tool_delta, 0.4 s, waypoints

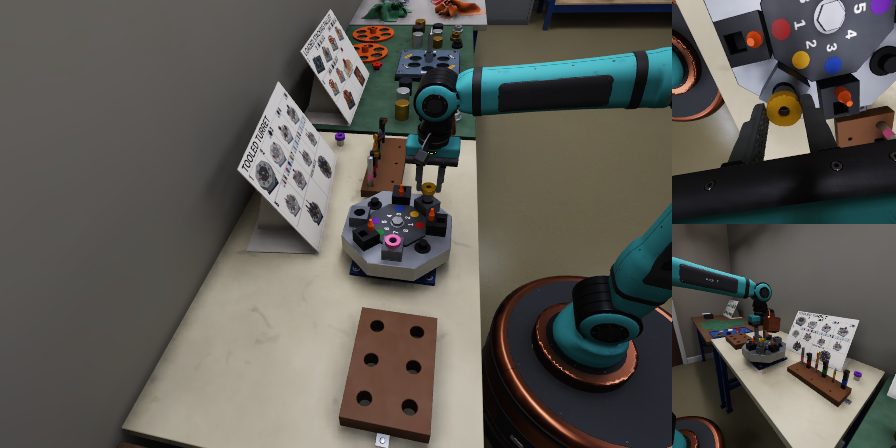R 171 610 748, 0 100 0, -97 0 23, 33. Camera 1573, -5 69 72, 100 7 0

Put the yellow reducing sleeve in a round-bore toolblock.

R501500509500500500489
